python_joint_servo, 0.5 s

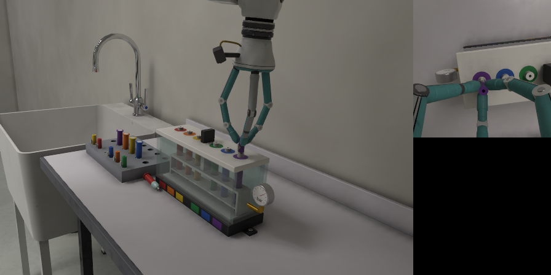R joints 67 80 -68 98 88 -89 -21, 485 -555 195, 0 5 -100, 78 62 3, 7, tips 0 -9 198, 10 5 199, -8 5 198. Torso joints 484. Base. Camera -109 -895 411, 77 56 -30, 60 -80 5
arm.servo_j([1.174, 1.396, -1.192, 1.714, 1.544, -1.551, -0.370])
arm.gripper.move(0.007)
arm.move_thumb(0.000, -0.009, 0.198)
arm.move_index(0.010, 0.005, 0.199)
arm.move_middle(-0.008, 0.005, 0.198)
torso.move(0.484)
base.move(0.000, 0.000, 0.000)

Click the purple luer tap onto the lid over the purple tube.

arm.servo_j([1.164, 1.396, -1.197, 1.713, 1.540, -1.536, -0.373])
arm.gripper.move(0.000)
arm.move_thumb(0.000, 0.003, 0.194)
arm.move_index(-0.009, -0.005, 0.190)
arm.move_middle(0.009, -0.002, 0.191)
